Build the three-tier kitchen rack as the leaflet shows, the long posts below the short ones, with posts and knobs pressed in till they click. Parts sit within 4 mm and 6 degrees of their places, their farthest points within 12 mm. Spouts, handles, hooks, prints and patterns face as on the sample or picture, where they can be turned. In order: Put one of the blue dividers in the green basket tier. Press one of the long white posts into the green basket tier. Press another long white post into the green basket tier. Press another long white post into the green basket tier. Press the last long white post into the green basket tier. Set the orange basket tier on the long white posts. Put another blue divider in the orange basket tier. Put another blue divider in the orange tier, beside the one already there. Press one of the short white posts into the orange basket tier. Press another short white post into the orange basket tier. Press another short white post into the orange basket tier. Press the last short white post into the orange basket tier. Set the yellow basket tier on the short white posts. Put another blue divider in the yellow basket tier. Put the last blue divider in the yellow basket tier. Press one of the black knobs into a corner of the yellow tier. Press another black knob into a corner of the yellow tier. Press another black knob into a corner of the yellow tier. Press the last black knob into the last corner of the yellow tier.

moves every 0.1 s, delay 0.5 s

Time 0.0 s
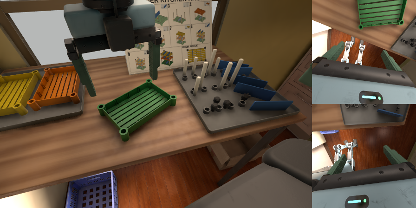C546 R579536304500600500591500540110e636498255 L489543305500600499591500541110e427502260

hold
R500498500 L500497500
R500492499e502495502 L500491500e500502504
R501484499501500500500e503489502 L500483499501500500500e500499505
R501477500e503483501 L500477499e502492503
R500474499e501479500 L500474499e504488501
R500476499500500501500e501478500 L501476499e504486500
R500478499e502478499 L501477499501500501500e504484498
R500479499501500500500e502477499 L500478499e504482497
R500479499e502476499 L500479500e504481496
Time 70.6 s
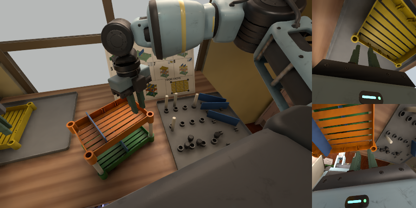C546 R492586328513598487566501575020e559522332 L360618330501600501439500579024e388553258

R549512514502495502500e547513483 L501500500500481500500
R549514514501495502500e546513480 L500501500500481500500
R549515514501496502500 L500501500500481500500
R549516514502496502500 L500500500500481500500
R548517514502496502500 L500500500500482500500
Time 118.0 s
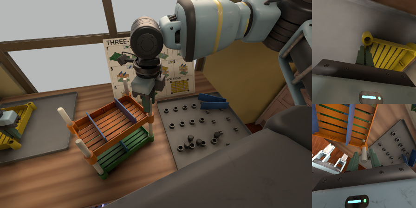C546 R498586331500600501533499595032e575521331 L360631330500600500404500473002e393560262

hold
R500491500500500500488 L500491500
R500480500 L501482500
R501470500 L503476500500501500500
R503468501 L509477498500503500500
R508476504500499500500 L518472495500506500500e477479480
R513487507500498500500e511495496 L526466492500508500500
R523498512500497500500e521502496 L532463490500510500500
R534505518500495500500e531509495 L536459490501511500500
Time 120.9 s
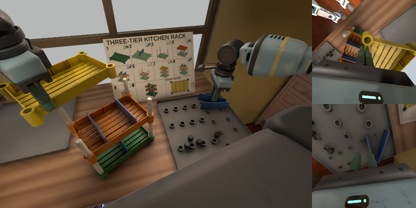C546 R571614370501600500500500600020e619542313 L446559305500600499421500561002e388520253

L511515497
L504508499
L500502500500500500500
hold
hold
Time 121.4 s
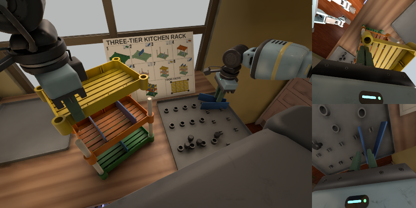C546 R577618374501600500497500600020e620544312 L462563299500600499433501574002e396518260

L500500501501500500500
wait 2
L500506499
L500513499
L500515499
L500514499
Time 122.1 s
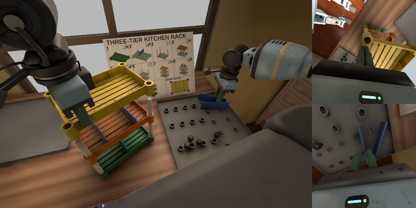C546 R577618374501600500497500600020e620544312 L464566299501600499434501575002e397521262

L500514500
L500513500
L500509500
hold
hold
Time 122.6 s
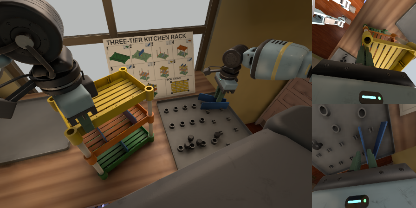C546 R577618373501600500497500600020e620544312 L464571299500600499434501575002e396523262

hold
hold
R500506501499500500500
R500513501e496499504
R500518501
R500519501
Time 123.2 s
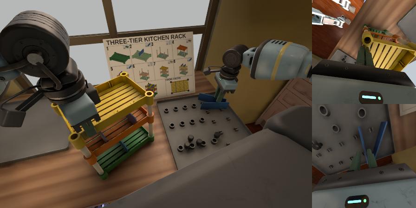C546 R577618374501600500497500600020e620544312 L464575299500600499434501575002e396525263

R500518500
R500515500
R500508500
hold
hold
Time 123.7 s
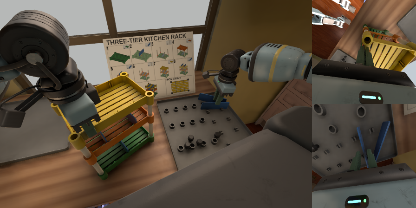C546 R577624374501600499497501600020e619544313 L464575298500600499434501575002e396525263

R500500500500500500480 L500501500500500500522
hold
hold
hold
hold
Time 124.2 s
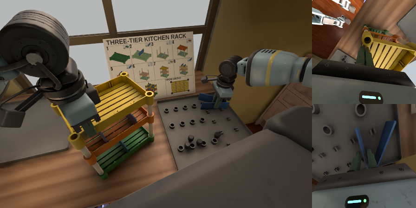C546 R577629373501600499497501600020e618546314 L464575298500600499434501575002e396525263

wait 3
R500491500 L500491500
R499481500 L500483500e502487497
R498477499 L496480500
R495478496500501500500 L490483500500500500540
R487473493500503500500 L476488502500500500540
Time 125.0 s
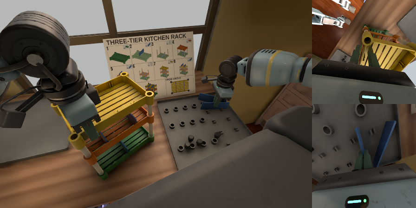C546 R577629373501600499497501600002e618546314 L464575298500600499434501575024e396525263

R478466490500504500500 L463492504500500500540
R471462486500506499500 L452495504500499500535
R467461484500507499500e493485505 L448497503
R465462483499507500500 L447499503
R465464482499507501500 L448500504
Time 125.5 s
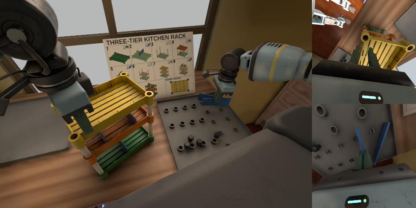C546 R576621373501600500498500600002e619544313 L462568299500600499434500575031e395521261

R464466482499507500500 L448502505
R463466482500508500500 L448502504
R461466482500508500500 L447503504
R461468481500508500500e478480511 L447503504
R461469481500508500500e476479511 L447503504
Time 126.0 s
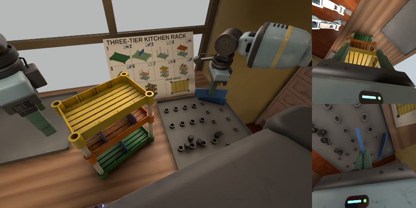C546 R561601366501600500509500600002e617537314 L437565301501600500433501575080e382524248

R460469481500508500500e473479511 L448504504
R459471481499508500500e470480511 L448506504500500501500
R459471481499508501500e468479509 L450505504
R458473480500509501500e467479507 L457506503
R457475480500509500500e464479506 L467506503
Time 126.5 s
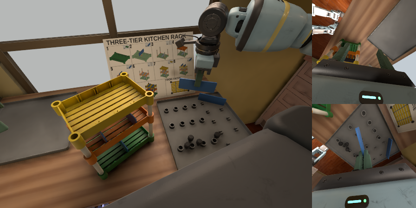C546 R540582356501600500524499597002e608529320 L409567303501600500434501575080e374529237

R457476479500509500500e462479504 L481504502
R456478479500509500500e461481502 L492503501
R455479479500509501500e460480499
R455482478500509501500
R454486478500509500500
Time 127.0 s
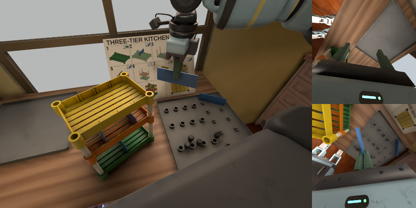C546 R518566346501600500539499592002e592518325 L382569305501600500434501575080e371532231

R452487478500510500500
R452494477500510500500e454489491
R453499478500509501500e456492490
R460503481500508501500e463495490
R469508485500507500500
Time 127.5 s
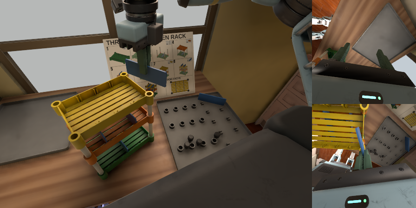C546 R493555334501600500555499584002e569507326 L376571306500600500434500575080e371533231

R474509488501505501500
R478514490500504500500
R481517492500504500500
R484519493500504500500
R491514496
